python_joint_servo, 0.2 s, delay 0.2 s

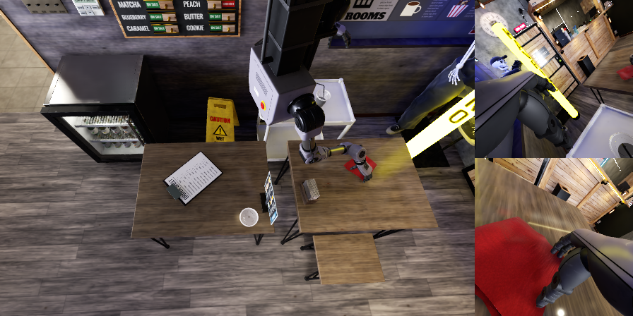R joints 10 4 66 -30 -58 67, 502 -389 758, 0 0 -100, 57 -82 0, 82, tips 13 -8 124, 24 89 126, 5 90 125, -15 90 122, -37 90 109. L joints 30 36 109 71 -80 -21, 580 301 1165, 26 -27 -93, -66 66 -37, 94, tips 15 8 124, 25 -101 125, 5 -102 126, -16 -101 122, -39 -98 105. Torso joints 530. Base. Camera -472 -681 2200, 17 41 -90, 93 -36 2
right.servo_j([0.176, 0.075, 1.156, -0.529, -1.005, 1.175])
right.gripper.move(0.082)
right.move_thumb(0.013, -0.008, 0.124)
right.move_index(0.024, 0.089, 0.126)
right.move_middle(0.005, 0.090, 0.125)
right.move_ring(-0.015, 0.090, 0.122)
right.move_little(-0.037, 0.090, 0.109)
left.servo_j([0.519, 0.628, 1.903, 1.237, -1.400, -0.362])
left.gripper.move(0.094)
left.move_thumb(0.015, 0.008, 0.124)
left.move_index(0.025, -0.101, 0.125)
left.move_middle(0.005, -0.102, 0.126)
left.move_ring(-0.016, -0.101, 0.122)
left.move_little(-0.039, -0.098, 0.105)
torso.move(0.530)
base.move(0.000, 0.000, 0.000)

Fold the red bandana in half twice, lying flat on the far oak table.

right.servo_j([0.160, 0.078, 1.245, -0.495, -1.072, 1.128])
right.gripper.move(0.084)
right.move_thumb(0.013, -0.009, 0.124)
right.move_middle(0.005, 0.092, 0.126)
right.move_little(-0.037, 0.089, 0.109)
left.servo_j([0.520, 0.627, 1.903, 1.236, -1.401, -0.362])
left.move_thumb(0.015, 0.007, 0.124)
left.move_index(0.026, -0.101, 0.125)
left.move_middle(0.005, -0.102, 0.125)
left.move_ring(-0.015, -0.101, 0.122)
left.move_little(-0.039, -0.099, 0.105)
